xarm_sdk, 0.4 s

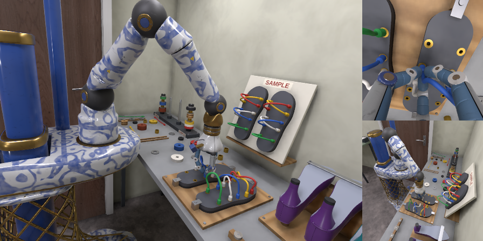R 390 -263 63, 1 0 -100, 27 96 0, 4, tips 0 -10 146, 9 6 146, -8 5 145. Base. Camera -50 -770 451, 50 82 -29, 86 -50 9
arm.set_servo_cartesian([390.1, -262.9, 63.2, -179.9, 0.4, 164.3])
arm.set_gripper_position(26)
arm.move_thumb(0.0, -9.7, 146.3)
arm.move_index(9.4, 5.8, 146.3)
arm.move_middle(-8.1, 5.4, 145.4)
base.move(0.0, 0.0, 0.0)

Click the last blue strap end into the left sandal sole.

arm.set_servo_cartesian([390.1, -264.2, 38.2, -179.9, 0.2, 164.2])
arm.set_gripper_position(0)
arm.move_thumb(0.0, -4.7, 143.3)
arm.move_index(2.4, 1.8, 142.3)
arm.move_middle(-3.1, 1.4, 142.4)
base.move(0.0, 0.1, 0.0)
